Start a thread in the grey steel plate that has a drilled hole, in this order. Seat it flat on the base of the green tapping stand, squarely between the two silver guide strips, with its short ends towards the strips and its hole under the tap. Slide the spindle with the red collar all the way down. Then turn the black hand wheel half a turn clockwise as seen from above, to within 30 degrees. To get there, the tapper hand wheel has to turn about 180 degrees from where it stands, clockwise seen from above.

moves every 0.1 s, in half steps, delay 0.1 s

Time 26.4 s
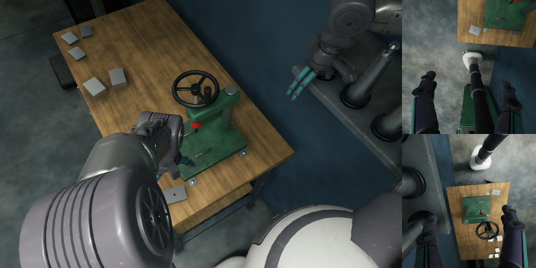C561 R553612339500600500414500449083t500450596i508549597m492549597e603568316 L481636300500600500586500551083t500550596i508451597m492451597e478557258

hold
R490500498498506499500
R473502497494514498500
R445504496487526495500
R415506497482540492500
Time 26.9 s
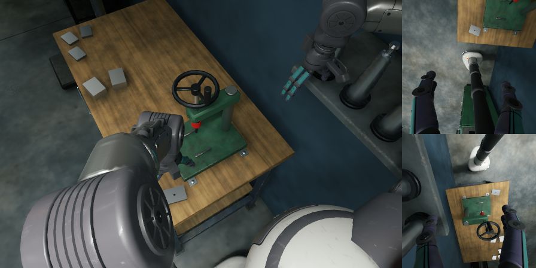C561 R547613339502600495409500458083t500450596i508549597m492549597e596566317 L482636300500600500586500551083t500550596i508451597m492451597e478557258

R394508494477548493500
R386510493474552495500
R386510491472554499500
R388510492473556502500
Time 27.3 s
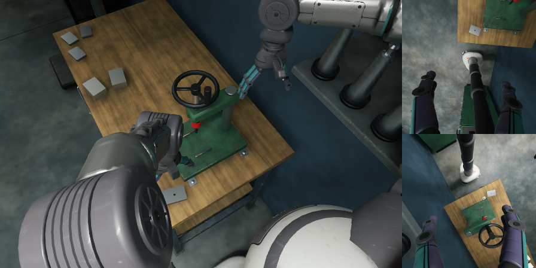C561 R526614337502598478401500490083t500450596i508549597m492549597e578566320 L481636300500600500586500551083t500550596i508451597m492451597e478557258

R388510492472556505500
R388510492473556508500
R390510493476554511500
R396508493477552512500
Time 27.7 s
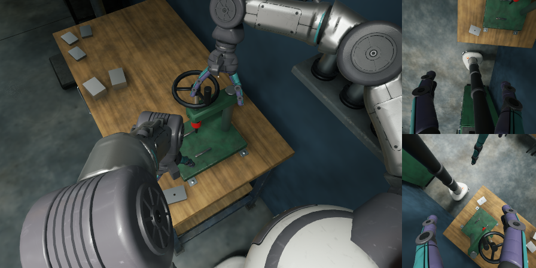C561 R502616335486591461405498531083t500450596i508549597m492549597e557575321 L481636300500600500586500551083t500550596i508451597m492451597e478557258

R415506495482544512500
R439504496489532511500
R466502499495518507500
R487500499
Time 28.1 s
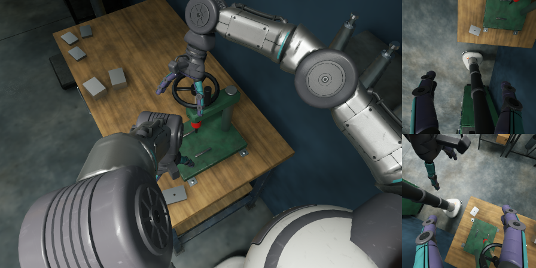C561 R485618334467584458418497557083t500450596i508549597m492549597e543585318 L481636300500600500586500551083t500550596i508451597m492451597e478557258

hold
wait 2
R502502501 L501500498
R500506500e501510503 L501506498e500506500
R500514500e501518503 L501512498e500514500
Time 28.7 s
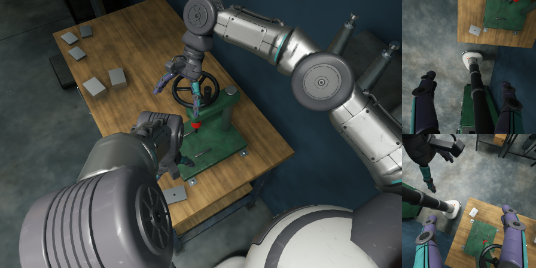C561 R485618334467584458418496557083t500450596i508549597m492549597e543585318 L481636300500600500586500551083t500550596i508451597m492451597e478557258

R502520501e502522501 L500520500e501522498
R503524499e502526501 L500526500e501528498
R501530498e500532500 L500532500e500534500
R501538498e500538500 L501536498e500538500
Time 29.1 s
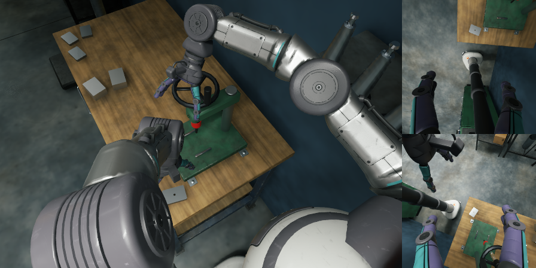C561 R485622334467584458418496557083t500450596i508549597m492549597e544590318 L481640300500600500586500551083t500550596i508451597m492451597e478561258

R500544500e500542500 L501544498e499542502
R500550500e501544503 L500550500e500544504
R500550500e503542503 L500550500e500544504
R501544498e502540501 L500542500e499542502
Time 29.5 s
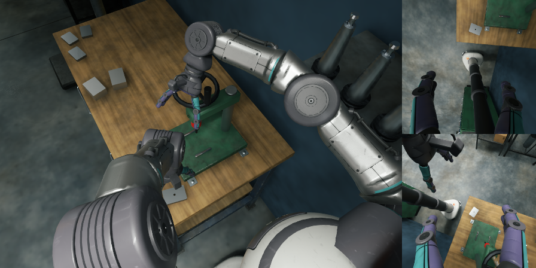C561 R485632334467584458418496557083t500450596i508549597m492549597e544599319 L481650300500600500586500551083t500550596i508451597m492451597e478570258

R501540498e500540500 L501540498e500542500
R501540498e500542500 L501540498e500542500
R500540500e500542500 L501542498e500542500
R500542500e500542500 L500542500e500542500
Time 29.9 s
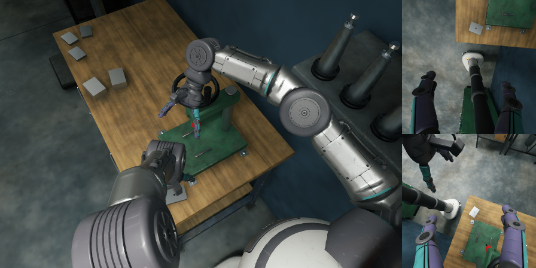C561 R485641334467584458418496557083t500450596i508549597m492549597e544607319 L481659300500600500586500551083t500550596i508451597m492451597e478579258

R500542500e500542500 L500542500e500542500
R501540498e500542500 L500540500e500542500
R501540498e500542500 L500540500e500542500
R501540498e500542500 L501540498e500542500
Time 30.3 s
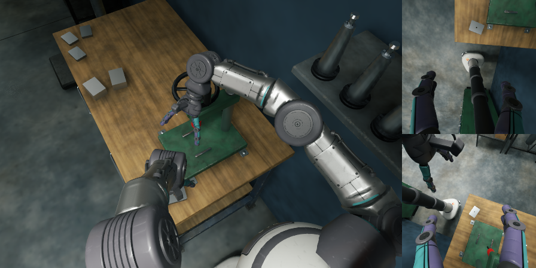C561 R485650334467584458418496557083t500450596i508549597m492549597e544617319 L481668300500600500586500551083t500550596i508451597m492451597e478588259

R500542500e500542500 L501542498e500542500
R500542500e500542500 L502542501e500542500
R500542500e500542500 L500540500e500542500
R501540498e500540500 L500540500e500540500
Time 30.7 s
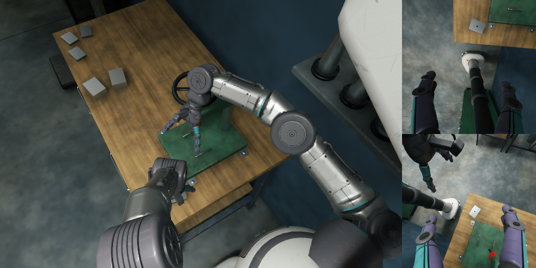C561 R485659334467584458418496557083t500450596i508549597m492549597e544626319 L481677300500600500586500551083t500550596i508451597m492451597e478597259

R501538498e500540500 L501540498e500540500
R500538500e500540500 L501540498e500540500
R500540500e500540500 L500538500e500540500
R500540500e500540500 L500540500e500540500
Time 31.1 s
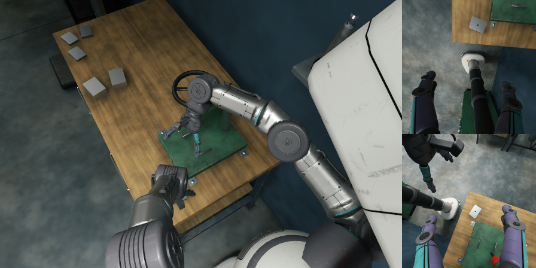C561 R485668334467584458418496557083t500450596i508549597m492549597e544634319 L481686300500600500586500551083t500550596i508451597m492451597e478606259

R501540498e500540500 L500540500e500540500
R501540498e500540500 L501540498e501540498
R502538501e500540500 L501538498e501540498
R500538500e500540500 L500538500e500540500
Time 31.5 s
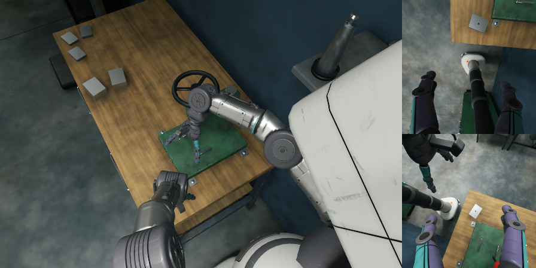C561 R485677334467584458418496557083t500450596i508549597m492549597e544643319 L481694300500600500586500551083t500550596i508451597m492451597e478614259

R500538500e500540500 L500538500e500540500
R501538498e500540500 L500538500e500540500
R501540498e500540500 L501540498e500542500
R500542500e500542500 L503542499e500542500
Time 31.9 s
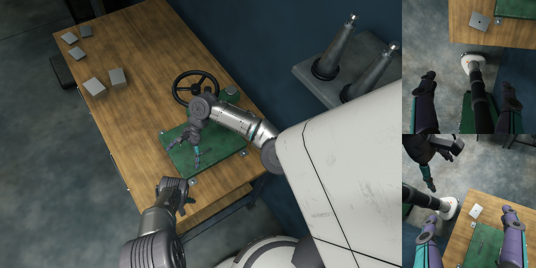C561 R485685334467584458418496557083t500450596i508549597m492549597e544651319 L481703300500600500586500551083t500550596i508451597m492451597e478623258

R500540500e500542500 L500540500e500542500
R500540500e500540500 L500540500e500542500
R500540500e500540500 L500540500e500540500
R501538498e500540500 L501540498e500540500
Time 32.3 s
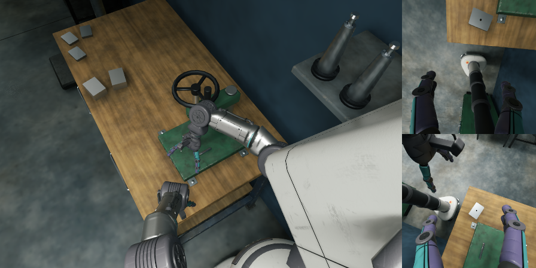C561 R485695334467584458418496557083t500450596i508549597m492549597e544662319 L481713300500600500586500551083t500550596i508451597m492451597e478634259

R501540498e500540500 L500540500e500542500
R500542500e500542500 L500540500e500542500
R500540500e500542500 L500540500e500540500
R500540500e500540500 L501540498e500540500
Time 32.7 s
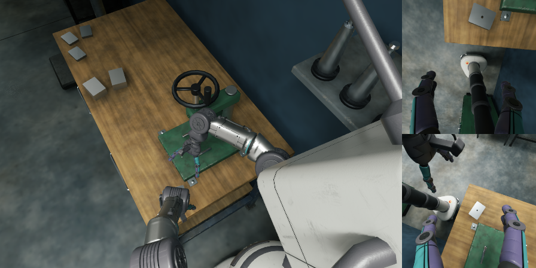C561 R485704334467584458418496557083t500450596i508549597m492549597e544671319 L481721300500600500586500551083t500550596i508451597m492451597e478642259

R501538498e500538500 L501540498e500540500
R501538498e500540500 L500540500e500540500
R500538500e500540500 L500538500e501540498
R500534500e498540499 L500532500e500538496
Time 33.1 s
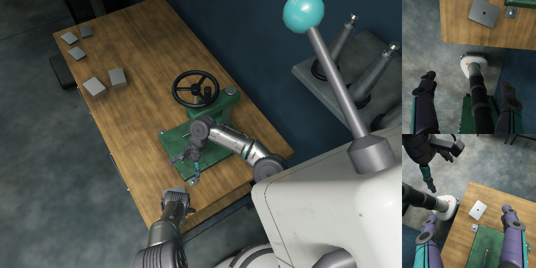C561 R485712334467584458418496557083t500450596i508549597m492549597e544680319 L481730300500600500586500551083t500550596i508451597m492451597e478651258

R500526500e497538497 L501526498e499534493
R501520498e499528497 L501520498e500526496
R501514498e500514500 L500514500e501516498
hold
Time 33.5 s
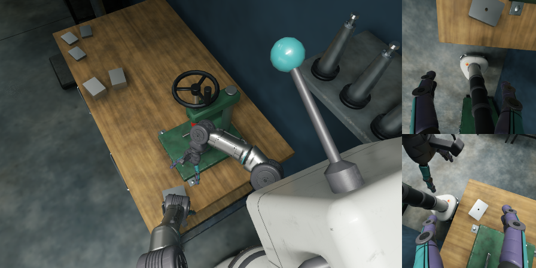C561 R485717334467584458418496557083t500450596i508549597m492549597e543685318 L481735300500600500586500551083t500550596i508451597m492451597e478656257

hold
hold
R500508500e500510500 L501508498e500508500
R502522501e500524500 L503522499e500524500
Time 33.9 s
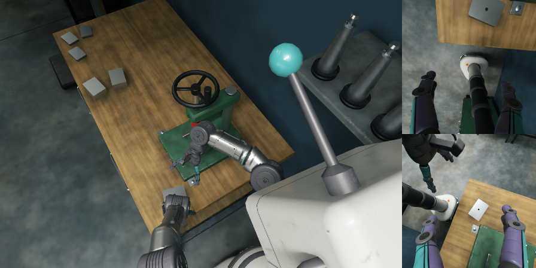C561 R485718334467584458418496557083t500450596i508549597m492549597e543685318 L481736300500600500586500551083t500550596i508451597m492451597e478657258

R502538501e500538500 L502538501e500538500
R500544500e500542500 L500544500e500544500
R501540498e500542500 L500540500e501542498
R501528498e500530500 L500528500e501530498
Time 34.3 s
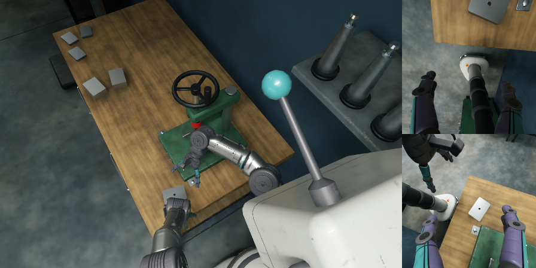C561 R485726334467584458418496557083t500450596i508549597m492549597e543692318 L481744300500600500586500551083t500550596i508451597m492451597e478664258

hold
L501502498
hold
hold
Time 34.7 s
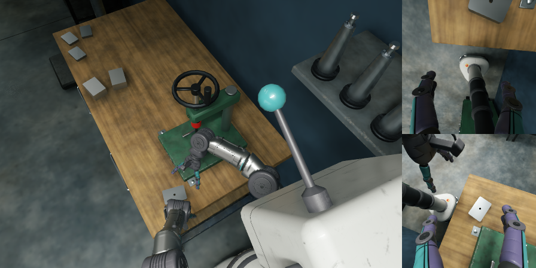C561 R485728334467584458418496557083t500450596i508549597m492549597e544696318 L481746300500600500586500551083t500550596i508451597m492451597e478667258

hold
R496518500494508504500t500502500i500498500m500498500 L500500500
R492540503489518511500t500505500i500495500m500495500
R487568505483530519500
R481590505481540525500t500505501i500497501m500497501
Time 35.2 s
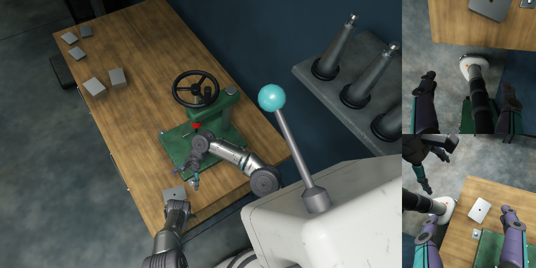C561 R483734334459580457424496565081t500453596i508546597m492545597e548698323 L481746300500600500586500551083t500550596i508451597m492451597e478667258

R479606504480546531500t500520502i500485502m500485502
R476612505482548533500t500501500i500499500m500499500
R478608506486546533500t500512501i500490501m500490501
R481598505490540528500t500491498i500506498m500506498
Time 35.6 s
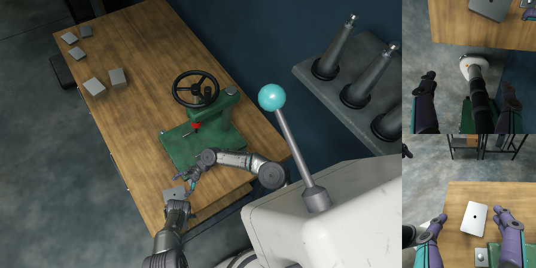C561 R479753335433564463447493584061t500465598i508537599m492537599e555707328 L481746300500600500586500551083t500550596i508451597m492451597e478667258

R488570502497528518500
R496544500498514510500
R497520501500506504500
R499508502
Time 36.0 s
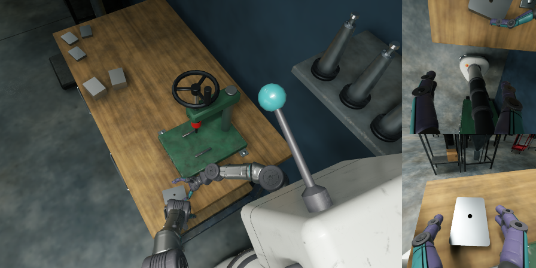C561 R476770336418551476467491594074t500457596i508542597m492542597e558722329 L481746300500600500586500551083t500550596i508451597m492451597e478667258

hold
hold
R494506498
R489514495
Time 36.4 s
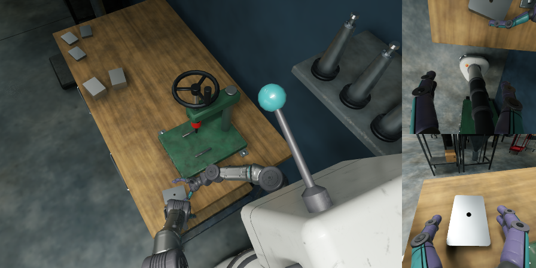C561 R476770336417551477468490594075t500456596i508543597m492543597e558723329 L481746300500600500586500551083t500550596i508451597m492451597e478667258

R485522494
R485524494
R489520495
R494514498
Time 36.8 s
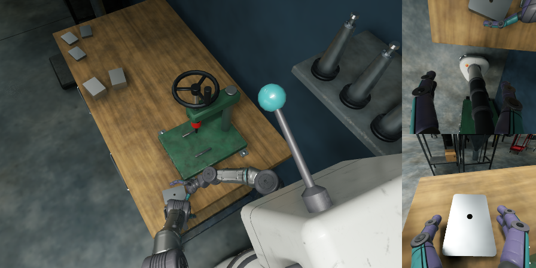C561 R473774335417551477467490594075t500456596i508543597m492543597e554726327 L481746300500600500586500551083t500550596i508451597m492451597e478667258

hold
R498502499
hold
R500500500
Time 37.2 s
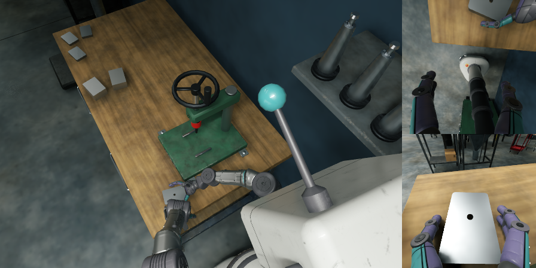C561 R472776335417551477468490594075t500456596i508543597m492543597e553728326 L481746300500600500586500551083t500550596i508451597m492451597e478667258

Rt500502500i500498500m500498500
Rt500506500i500495500m500495500
Rt500509500i500491500m500491500
Rt500511500i500489500m500489500
Ri500489500m500489500
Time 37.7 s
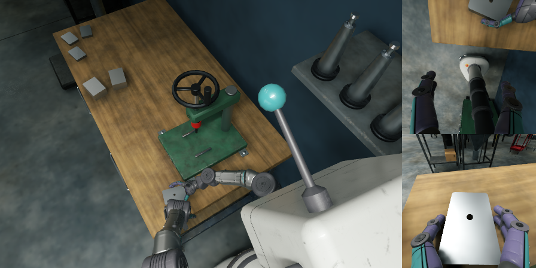C561 R472776335417551477468490594062t500463596i508537597m492537597e553728326 L481746300500600500586500551083t500550596i508451597m492451597e478667258

Rt500506500i500490500m500493500
Rt500493500i500495500m500501500
Rt500496500i500499500m500499500
Rt500516499i500488498m500485499
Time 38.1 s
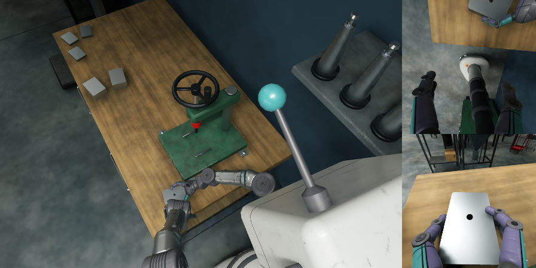C561 R472776335417551477468490594056t500464597i508527597m492535597e553728326 L481746300500600500586500551083t500550596i508451597m492451597e478667258

Rt500536491i500475493m500470495
Rt500544481i500468487m500462489
Ri500478491m500460488
Rt500540478i500484492m500452481
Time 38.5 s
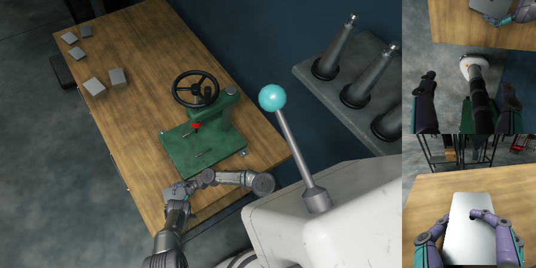C561 R472776335417551477468490594035t500473596i508502589m492537596e553728326 L481746300500600500586500551083t500550596i508451597m492451597e478667258

R500490500t500533484i500496500m500454487
R502478501500502500500t500524491i500505505m500458491
R506460507500510500500t500516496i500512508m500464495
R511446515500520500500t500509499i500515507m500470498
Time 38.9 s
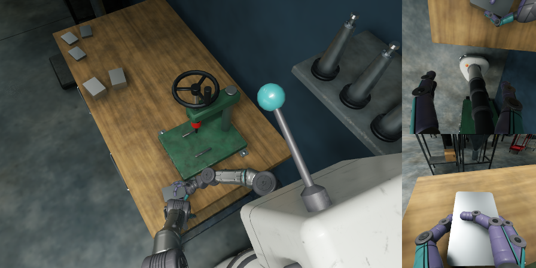C561 R472774335417552478469490595031t500476595i508497589m492540596e553727326 L481746300500600500586500551083t500550596i508451597m492451597e478667258

R522442529500534500500t500507500i500513505m500474499
R537452546500548500500t500506499i500508502m500477499
R553470564502558501500t500511499i500503501m500472497
R562484574502562501500t500523494i500493497m500466493
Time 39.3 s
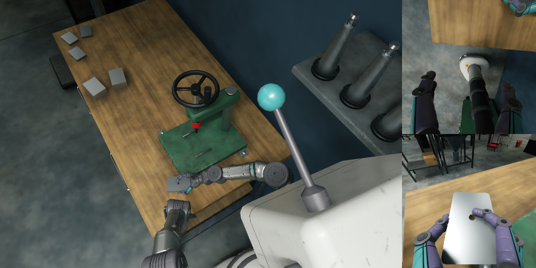C561 R478764343414552502497490599042t500470596i508510594m492536597e561716331 L481746300500600500586500551083t500550596i508451597m492451597e478667258

R565492577500564500500t500537485i500483492m500459487
R564494579500566500500t500542479i500481489m500455483
R564494579500566500500t500540481i500488493m500455484
R562492580500564500500t500532487i500500501m500459489
